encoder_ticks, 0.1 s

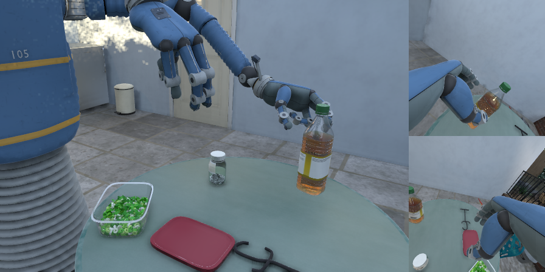R joints 128 -3 49 91 -91 -59 120, 739 64 1057, 9 11 -99, 90 -44 4, 95, tips 26 14 199, 42 136 200, 11 135 200, -18 64 106. L joints 93 49 45 69 107 -17 -105, 942 446 912, 52 -72 -45, -81 -59 0, 99, tips 27 -12 198, 42 -137 200, 11 -137 200, -19 -64 106. Torso joints 283. Camera 1162 -535 1233, -49 79 -36, 85 53 1
3510,2017,2600,3086,1013,1379,3408,95,26,14,199,42,136,200,11,135,200,-18,64,106,3106,2603,2564,2836,3262,1850,859,99,27,-12,198,42,-137,200,11,-137,200,-19,-64,106,283

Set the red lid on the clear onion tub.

3500,2032,2583,3095,984,1426,3358,138,27,-9,198,42,160,200,11,161,200,-18,64,106,3175,2617,2469,2934,3509,1787,664,99,26,-13,198,41,-137,200,11,-138,200,-19,-65,106,283
